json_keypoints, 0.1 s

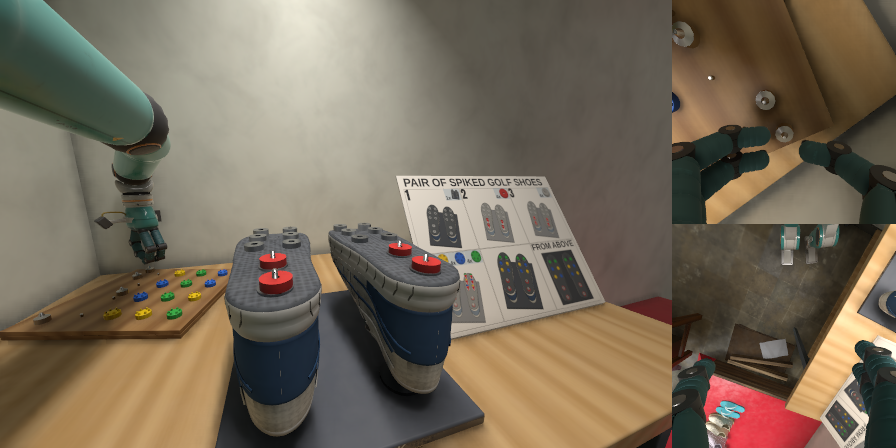R 413 -152 346, 0 0 -100, 1 100 0, 126, tips 0 -75 146, 12 74 147, -12 74 147. L 208 817 46, 0 0 -100, -30 95 0, 23, tips 0 21 129, 12 -19 131, -12 -20 131. Base. Head 46 11. Camera 171 67 257, 68 70 -19, 72 -70 0
{"right": {"points": [412.7, -152.0, 466.4, 412.1, -224.7, 346.3, 413.0, -78.6, 346.6], "thumb": [0.0, -74.9, 145.6], "index": [11.5, 73.6, 146.7], "middle": [-11.5, 73.6, 146.7]}, "left": {"points": [208.1, 817.1, 165.8, 201.3, 837.2, 45.7, 214.5, 795.9, 45.8], "thumb": [0.0, 21.1, 129.3], "index": [11.5, -19.2, 130.8], "middle": [-11.5, -19.6, 130.9]}, "base": [0.0, 0.0, 0.000], "head": [0.798, 0.193]}

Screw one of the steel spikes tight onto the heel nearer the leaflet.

{"right": {"points": [412.5, -151.7, 466.6, 412.0, -224.5, 346.4, 412.8, -78.4, 346.8]}, "left": {"points": [209.8, 817.4, 153.7, 203.0, 837.5, 33.7, 216.2, 796.3, 33.8], "thumb": [0.0, 21.0, 129.3], "index": [11.5, -18.7, 130.8], "middle": [-11.5, -19.1, 130.8]}}
